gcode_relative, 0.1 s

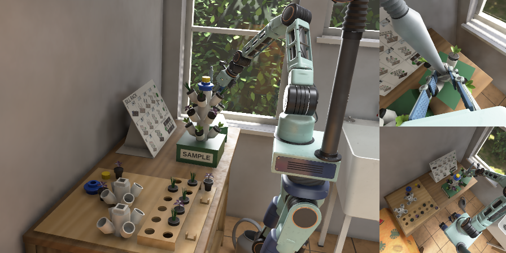R 433 -488 218, 51 -27 -82, -47 -88 0, 35. Base. Camera 131 1395 790, 20 -91 -36, -97 -23 5

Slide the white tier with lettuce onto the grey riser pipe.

G91 G1 X0.0 Y0.0 Z0.0 A0.0 B0.0 C0.0 S0.0
